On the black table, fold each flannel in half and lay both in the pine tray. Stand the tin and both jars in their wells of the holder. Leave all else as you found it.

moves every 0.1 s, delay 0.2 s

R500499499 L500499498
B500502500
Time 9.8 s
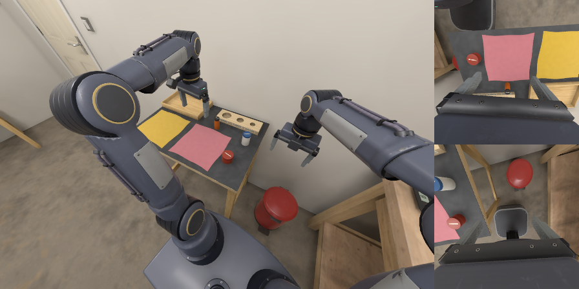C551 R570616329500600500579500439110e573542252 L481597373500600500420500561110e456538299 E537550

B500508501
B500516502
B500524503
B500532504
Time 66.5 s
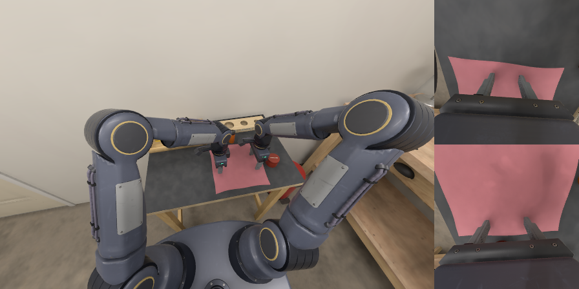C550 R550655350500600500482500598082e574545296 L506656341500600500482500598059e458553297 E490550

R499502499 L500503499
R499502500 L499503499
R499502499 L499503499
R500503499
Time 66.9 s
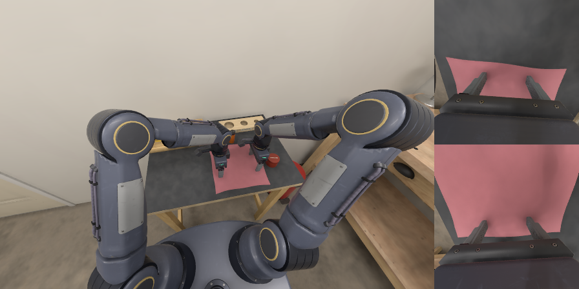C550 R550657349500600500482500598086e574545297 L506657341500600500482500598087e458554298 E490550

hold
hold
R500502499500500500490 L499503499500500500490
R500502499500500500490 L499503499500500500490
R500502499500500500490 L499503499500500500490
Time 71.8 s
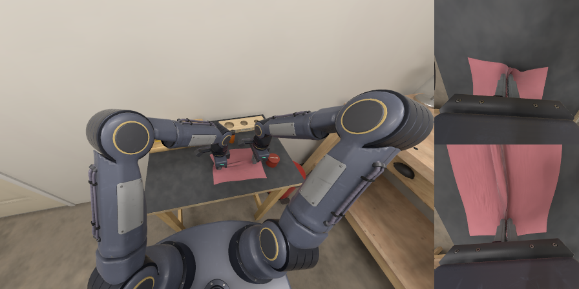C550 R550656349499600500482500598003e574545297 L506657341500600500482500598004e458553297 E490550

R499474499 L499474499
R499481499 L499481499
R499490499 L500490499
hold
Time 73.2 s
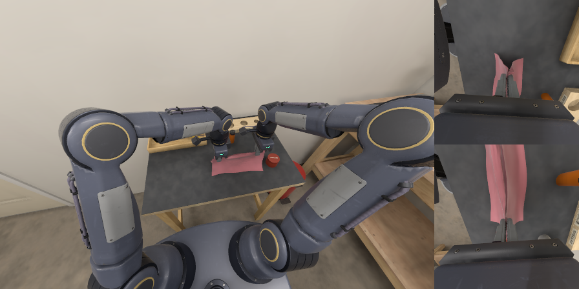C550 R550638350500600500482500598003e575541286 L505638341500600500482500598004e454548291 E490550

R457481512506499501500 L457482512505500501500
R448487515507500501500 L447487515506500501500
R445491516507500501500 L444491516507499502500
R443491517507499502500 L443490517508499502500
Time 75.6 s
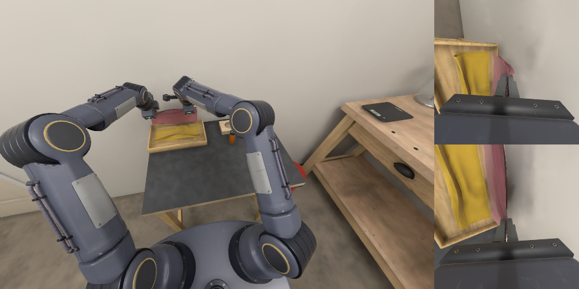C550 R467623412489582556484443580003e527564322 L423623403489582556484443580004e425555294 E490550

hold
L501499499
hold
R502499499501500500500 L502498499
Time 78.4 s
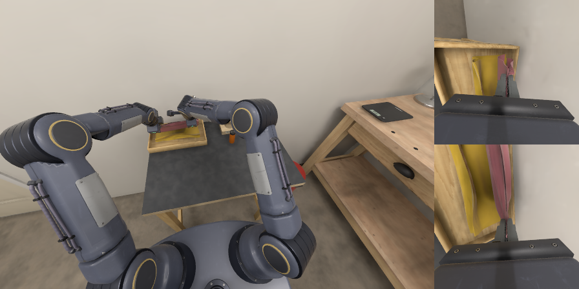C550 R469640404489582557484442580003e527563321 L425641395489582556484442580004e426555294 E490550

R505519478499500500500 L505516480
R505513478 L505512480
R505508480 L504507481
R504503484 L503503484
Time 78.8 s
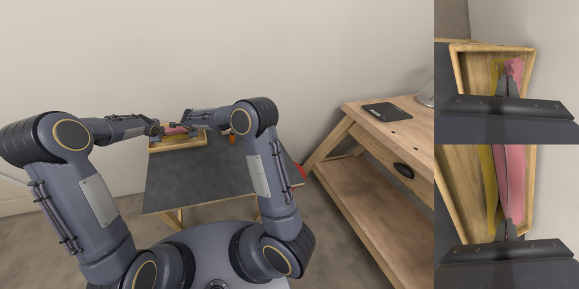C550 R471649396489582556484443580003e526560317 L426649387489582557484442580004e429553292 E490550

R502501489 L502501489
L502500494
R502500498 L501499498
hold
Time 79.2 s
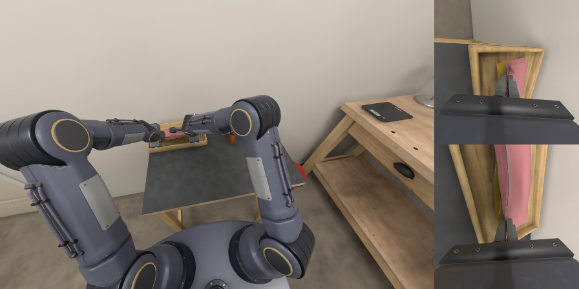C550 R472650390489582556484443580003e525557314 L427650382489582556484442580004e431550290 E490550

R501499499
hold
hold
R500499499501500500513 L500499499500500500512
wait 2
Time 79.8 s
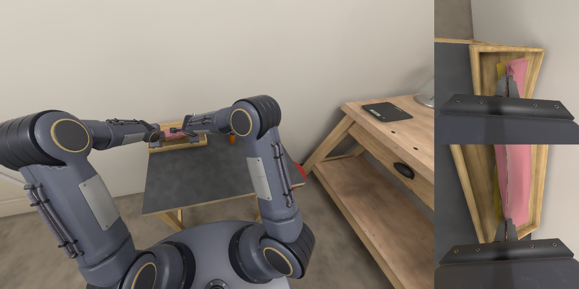C550 R472650390489582556484443580003e526557314 L428650382489582556484443580004e431550290 E490550

hold
hold
hold
R501498498 L502498498
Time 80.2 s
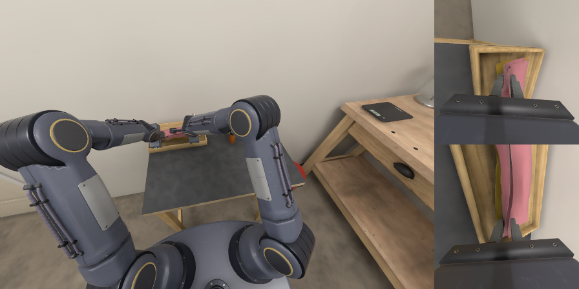C550 R472650390489582557484442580016e525557314 L427650382489582556484443580016e431550290 E490550

R501495497 L502496496
R502490493 L502491493
R503485488 L502485489
R503482485 L503481486
R503481485 L504480485
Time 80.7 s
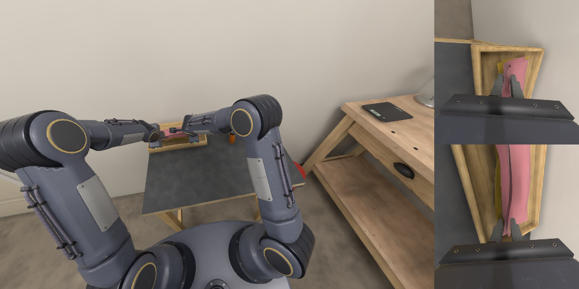C550 R472649389489582557484442580016e526555312 L428649381489582556484443580016e431549288 E490550

R503484487 L503484487
R503488491 L503488491
R502493495 L502493494
hold
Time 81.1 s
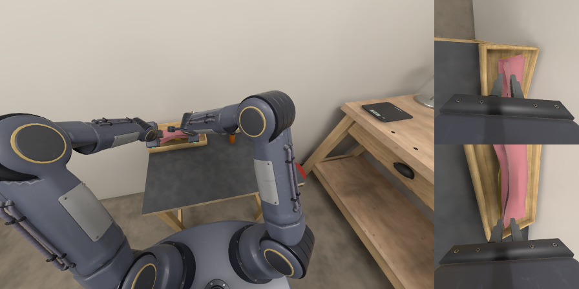C550 R473642384489582557484442580016e529551308 L429642376489582557484442580016e430545281 E490550

hold
hold
R506497497499502501500 L500496494499500500500
R513495494499505503500 L499492487498500500500
R523492490498509505500 L498486476496500499500
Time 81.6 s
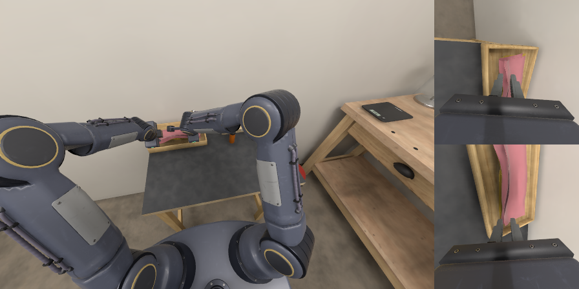C550 R473640383489582557484442580016e530550307 L429640374489582556484443580016e430544279 E490550

R532490486497513506500 L498482467493500499500
R539488483496515507500 L498478461492500499500
R542487482496516508500 L497477458491501499500
R545486482496518508500 L497475455491501498500
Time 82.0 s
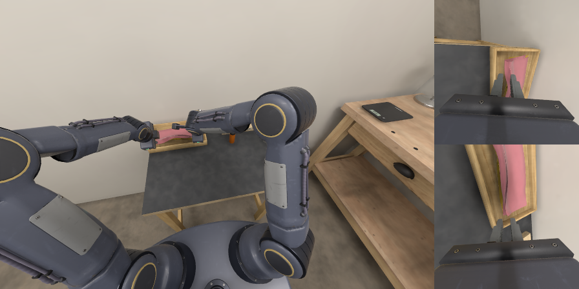C550 R482637379491583555497444583016e536546303 L428635366490585551483448583016e427541270 E490550

R545486481495518508500 L497475455490500498500
R544489481495517508500 L497479462491500498500
R544491481496517509500 L498483469493500499500
R543495481496517508500 L499488478495500499500
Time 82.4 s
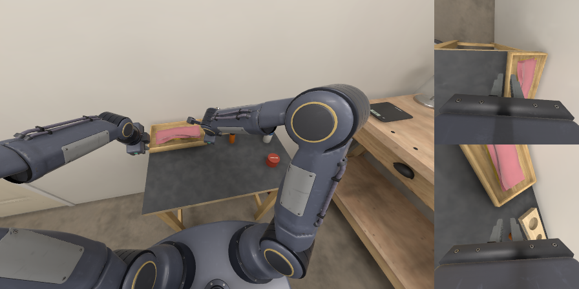C550 R499632372494585552523450584016e549540294 L427625348492591541483459589016e423538254 E490550

R544498481495518508500 L500493487
R543500482495517508500
R544501481496517508500 L500499498
R543501481496517508500 L500499499
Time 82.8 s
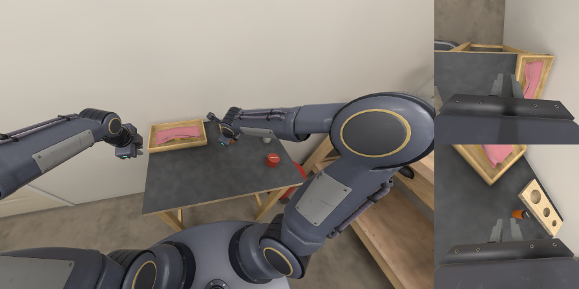C550 R517630365496588548549460577016e562537285 L426620339494594534482465592016e423538246 E490550

R543501481496518508500
R544501481495518508500
R542502481495517508500
R542502481496517508500
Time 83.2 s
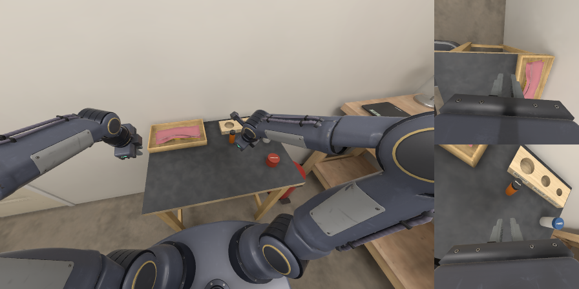C550 R535630357496590544571471564016e573537274 L426620339494594534482466592016e423538246 E490550

R542502481496517508500
R542501481496517508500
R542501482496517508500
R540501482496516508500
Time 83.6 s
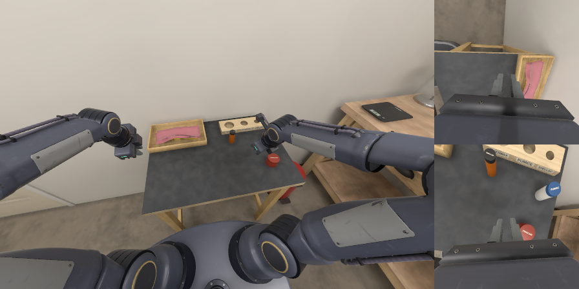C550 R553631349496592539588485546016e580539263 L426620339494594534482466592016e422538246 E490550

R535501484496514506500
R527500488497511505500
R516500492498507503500
R507500496
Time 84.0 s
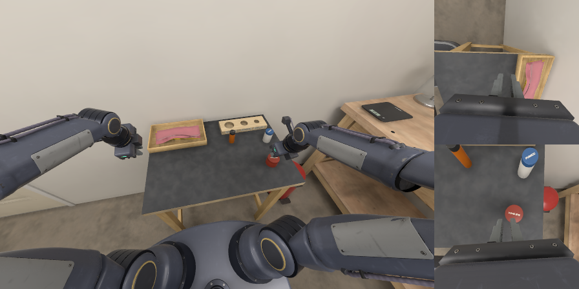C550 R569632343494593535597497525016e583540254 L426620339494594534482466592016e422538246 E490550

hold
hold
hold
hold
hold
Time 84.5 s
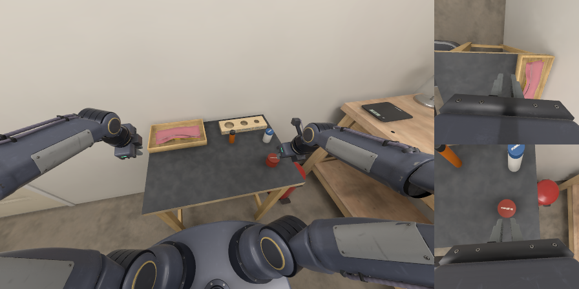C550 R573632341493594534598500519016e584541252 L426620339494594534482466592016e422538246 E490550

hold
L499500499
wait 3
R500501500500500500540
R499504502500500500540
R499507503500500500540
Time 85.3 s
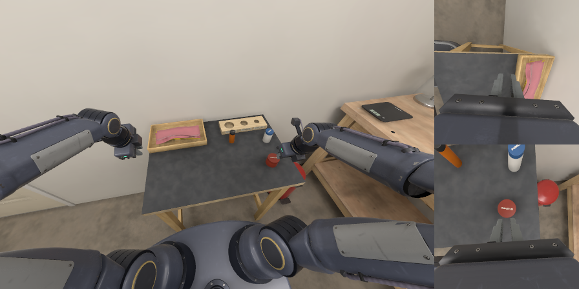C550 R573632341493594534598500519016e584541252 L426620339494594534482466592016e422538246 E490550

R500510504500500500540
R500511504500501500540
R499512505500500500535
R499511505
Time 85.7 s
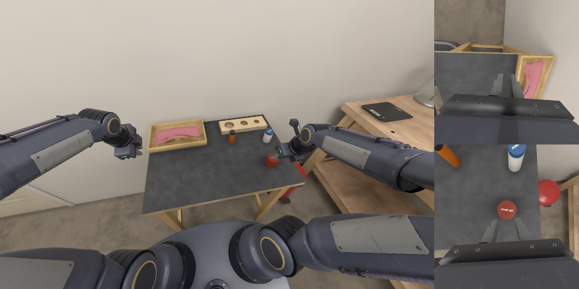C550 R573635342493594534598500519045e583540255 L426620339494594534482466592016e422538246 E490550

R499511504
R499511504
R499511505
R499511505
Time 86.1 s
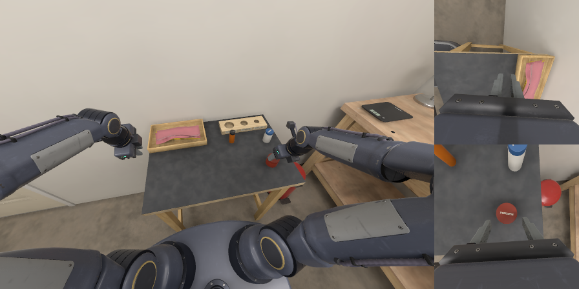C550 R573640344493594533598500519076e580539262 L426620339494594534482466592016e422538246 E490550

R499512505
R499514506
R499515507
R499512506
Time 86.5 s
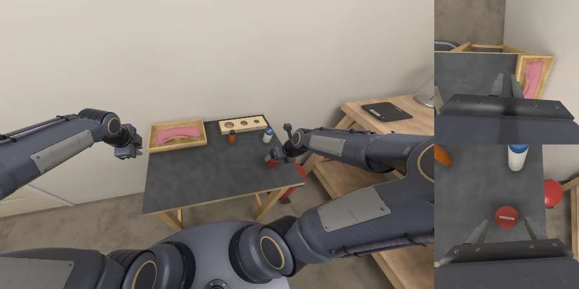C550 R572645347493594533598500519080e577538269 L426620339494594534482466592016e422538246 E490550

R499509504
hold
R500501500
hold
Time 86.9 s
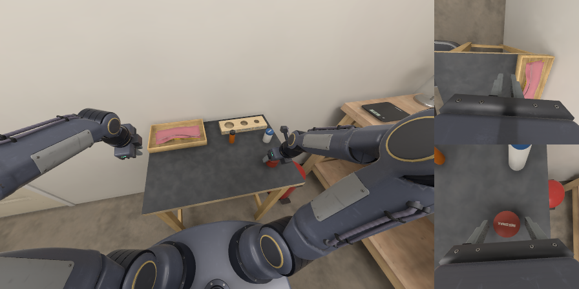C550 R572651350493594533598500519080e575538276 L426620339494594534482466592016e422538246 E490550

hold
R500499499500500500466
hold
hold
hold
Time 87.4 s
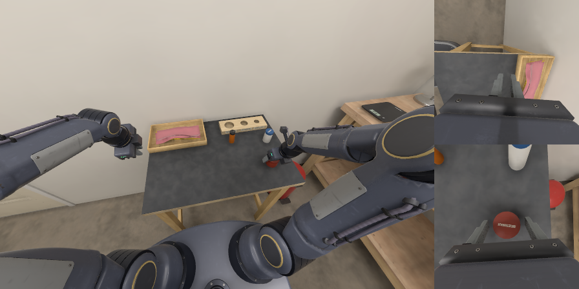C550 R572651350493594533598500519079e575538277 L426620339494594534482466592016e422538246 E490550

hold
hold
R500499500
R498495501
R497489503
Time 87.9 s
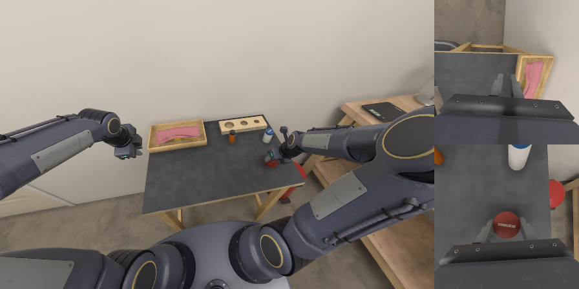C550 R572651350493594533598500519055e575538277 L426620339494594534482466592016e422538246 E490550

R494479507
R491472511
R485471516
R481474522
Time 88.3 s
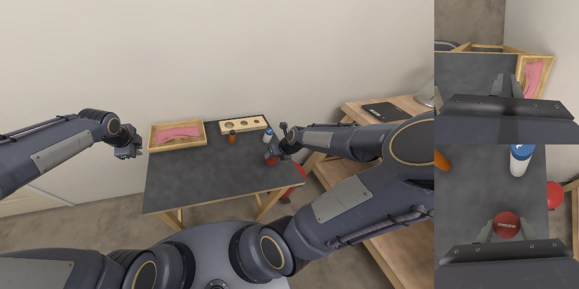C550 R570645352493594533598500519055e575538275 L426620339494594534482466592016e422538246 E490550

R475482529
R471489535
R468495539
R466498541
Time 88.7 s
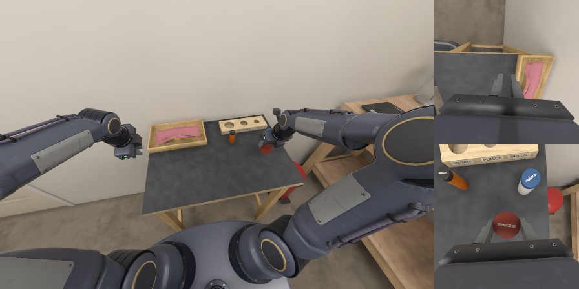C550 R562636362493594533598500519055e573538277 L426620339493594534482466592016e422538246 E490550

R466499541
R467499541
R466499541e470512535 L500499499
R467499541
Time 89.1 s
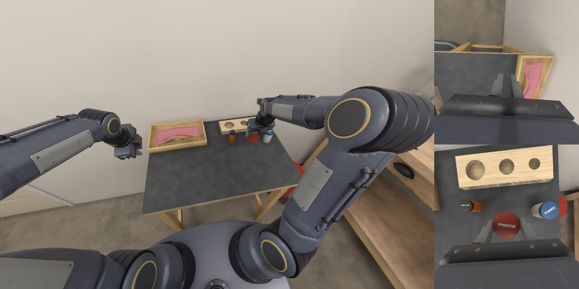C550 R548636379493594533598500519055e563540292 L426620339493594534482466592016e423538246 E490550

R466499541
R468499540
R469500539
R471502535
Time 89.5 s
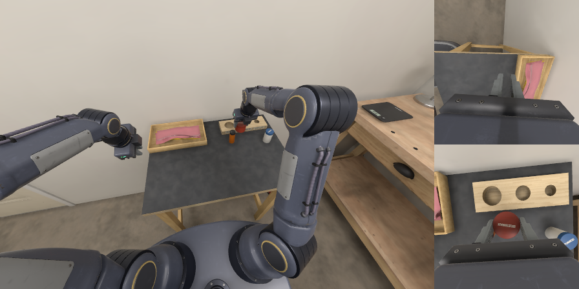C550 R534636397493594533598500519055e551546306 L426620339494594534482466592016e423538245 E490550

R477506527
R483509520
R492509510
R497507504
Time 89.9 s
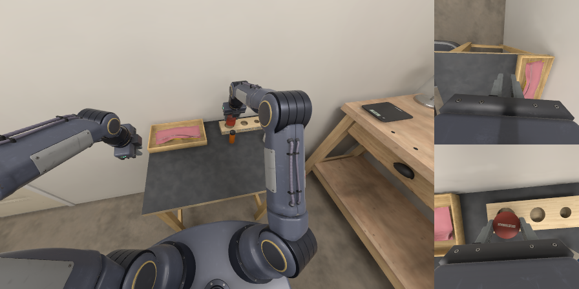C550 R523638410494594533598500519055e542555318 L426620339494594534482466592016e423538245 E490550

hold
R501500499
hold
R501499499
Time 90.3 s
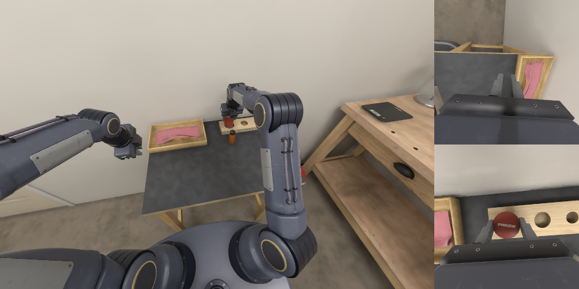C550 R521641412493594533598500519055e541559321 L426620339494594534482466592016e423538245 E490550

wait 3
R501499499
R502501498
R503502497
R503503497
R502504498
R501505498
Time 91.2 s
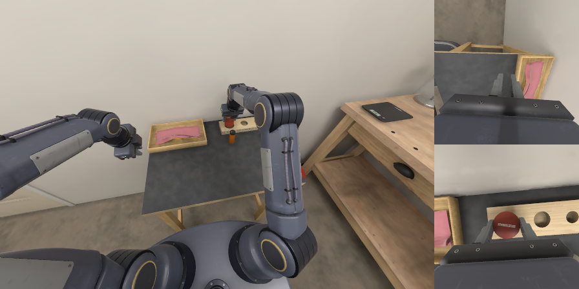C550 R522642412493594533598500519055e541558320 L426620339494594534482466592016e423538245 E490550

R501505498
R501505499
R500504499
R500505499
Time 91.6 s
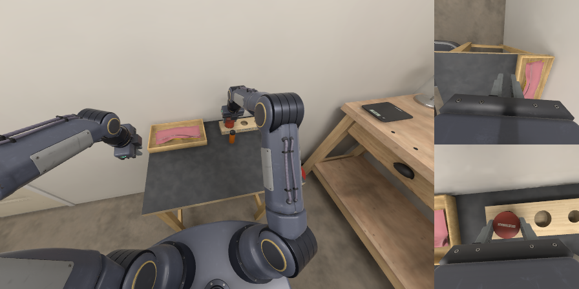C550 R522644411493594533598500519055e541559321 L426620339494594534482466592016e423538245 E490550

R500505499
R501505499
R501505499
R501505499
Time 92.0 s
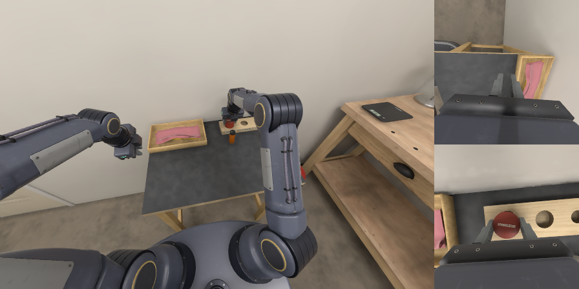C550 R522646412493594533598500519055e541560322 L426620339494594534482466592016e423538245 E490550

R500505499
R500503499
R500502499
hold
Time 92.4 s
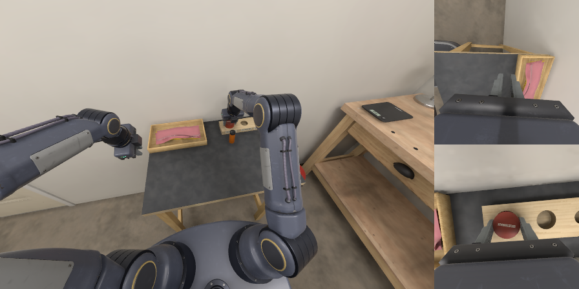C550 R522649412493594533598500519055e541560322 L426620339494594534482466592016e423538245 E490550

R500499499
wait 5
R500499499500500500521
hold
hold
hold
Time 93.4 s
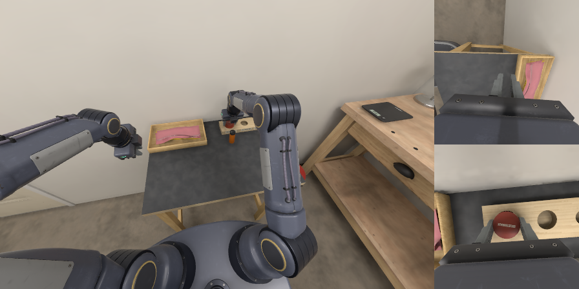C550 R522649412493594533598500519055e541560322 L426620339494594534482466592016e423538245 E490550

hold
hold
R501498499
R501492496
R503484493
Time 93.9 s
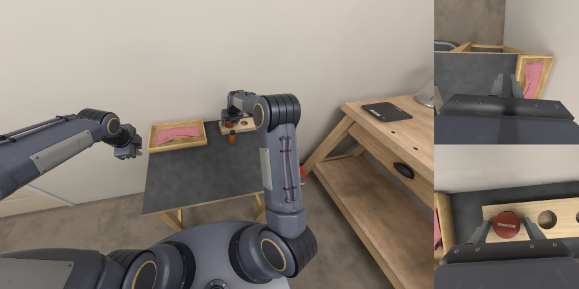C550 R522649412493594533598500519076e541560322 L426620339494594534482466592016e423538245 E490550

R506474487
R513468482
R523471477
R534479475
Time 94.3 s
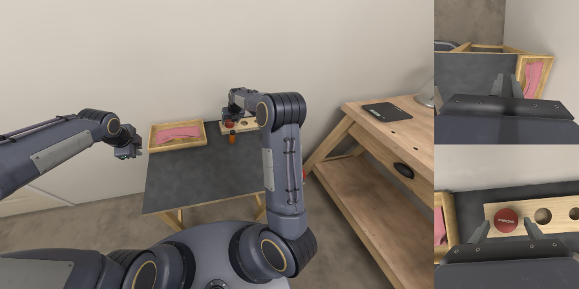C550 R523643409493594534598500519076e542557319 L426620339494594534482466592016e423538245 E490550

R544487473
R549493473
R552495472
R551495472
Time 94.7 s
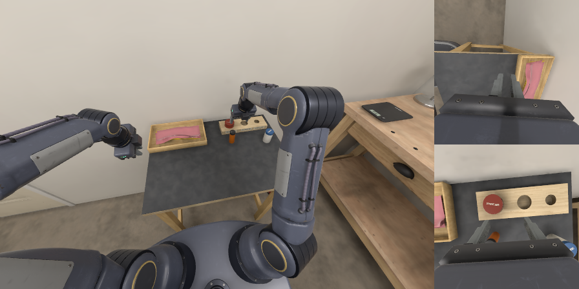C550 R536634399493594534598500519076e552548308 L426620339494594534482466592016e423538245 E490550

R553495471
R551496471
R548496473
R542496477
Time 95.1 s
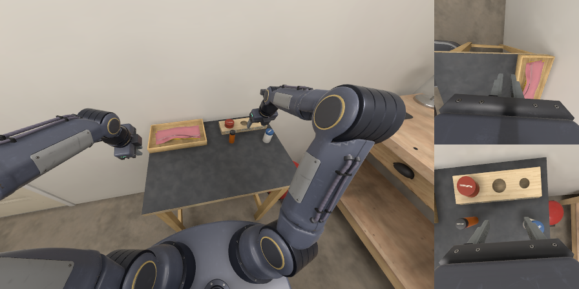C550 R557632388493594534598500519076e564543298 L426620339494594534482466592016e423538246 E490550

R530497483
R520498488
R509498494
hold
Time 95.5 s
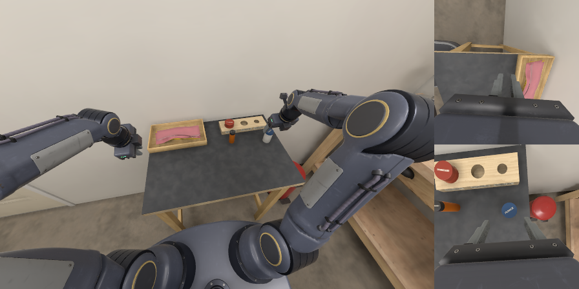C550 R574631379493594534598500519076e571541289 L426620339494594534482466592016e422538246 E490550

hold
hold
hold
R499506503501500500490
R497514507
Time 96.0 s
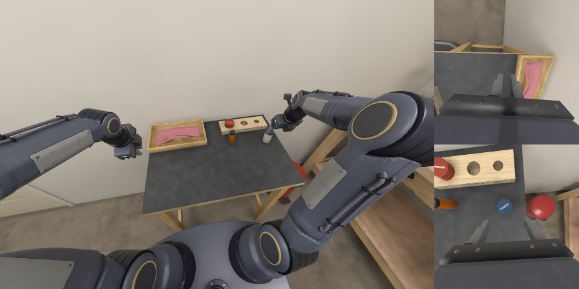C550 R577630378493594533598500519076e572541288 L426620339494594534482466592016e422538246 E490550

R495525513
R494532518
R495533518
R496528514
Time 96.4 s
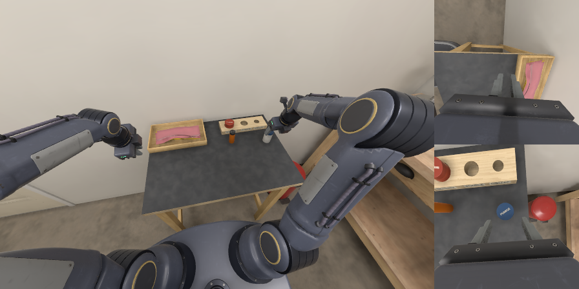C550 R575638382493594534598500519066e571542293 L426620339494594534482466592016e422538246 E490550

R497519510
R499510505
R500504502
hold
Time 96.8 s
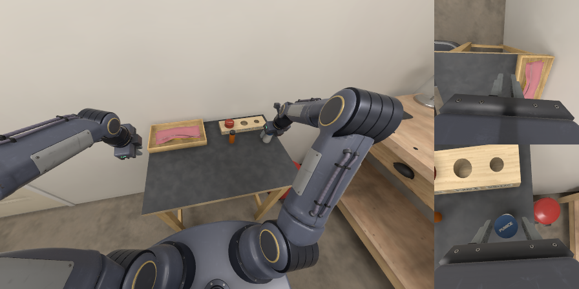C550 R574648388493594534598500519066e570548304 L426620339494594534482466592016e422538245 E490550

hold
hold
R500499499500500500466
hold
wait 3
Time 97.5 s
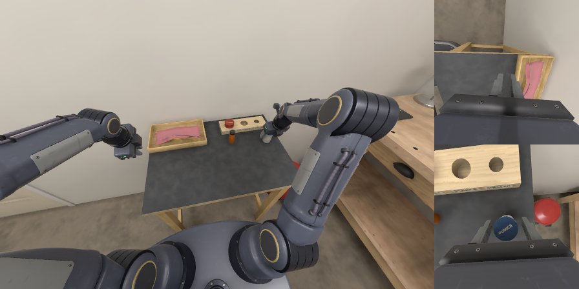C550 R574649388493594534598500519066e570548305 L426620339494594534482466592016e422538246 E490550

hold
R499496500
R497492501
R493484505
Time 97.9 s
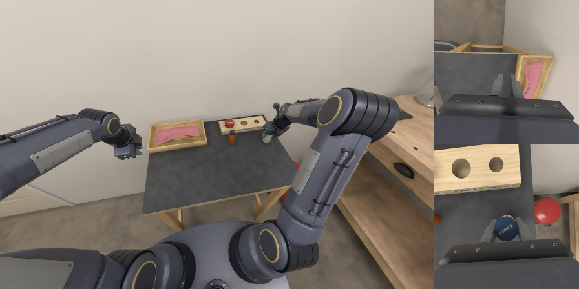C550 R574649388493594534598500519041e570548305 L426620339494594534482466592016e422538246 E490550

R489477510
R483473517
R477475522
R470480528
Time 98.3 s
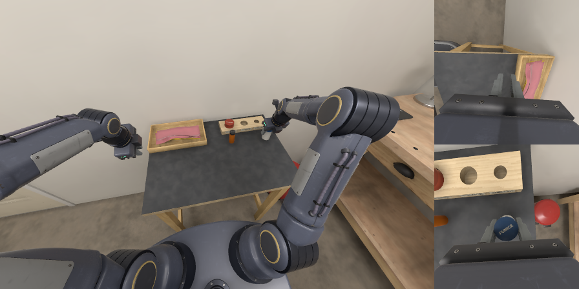C550 R571644390493594534598500519041e568547304 L426620339494594534482466592016e422538246 E490550

R466487533
R464494535
R463497535
R468501531
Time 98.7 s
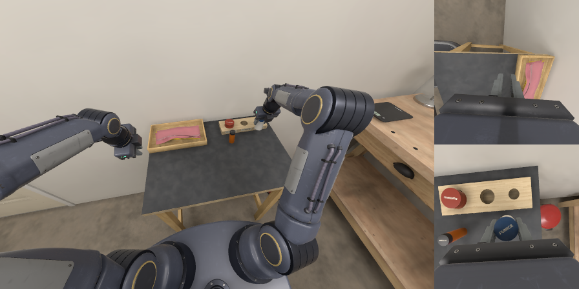C550 R560636402493594534598500519041e562550310 L426620339494594534482466592016e423538246 E490550

R476505523
R485507514
R492508506e490508509
R498505501e494504504
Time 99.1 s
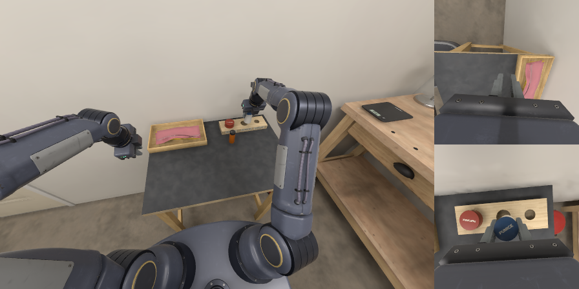C550 R547637414494594533598500519041e554557320 L426620339494594534482466592016e423538245 E490550

R500502499e498502502
hold
hold
hold
